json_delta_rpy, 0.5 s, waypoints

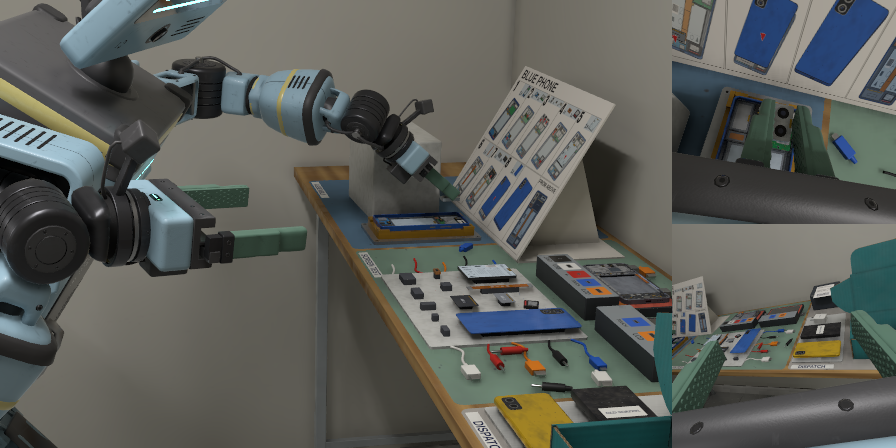R 373 -396 297, 85 53 -7, 52 -85 -8, 110. L 613 542 83, 73 18 -66, 24 -97 0, 17. Base. Camera 471 -1390 585, -3 96 -28, 100 3 1

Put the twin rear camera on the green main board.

{"right": {"position": {"x": 0.2, "y": 1.0, "z": 0.2}, "rotation": {"roll": -0.1, "pitch": 0.0, "yaw": 0.0}}, "left": {"position": {"x": 3.2, "y": 42.8, "z": -31.9}, "rotation": {"roll": 0.0, "pitch": 0.0, "yaw": -1.5}, "grip": 0.11}, "base": {"forward": -0.1, "left": -0.4, "turn_left": 0.0}}
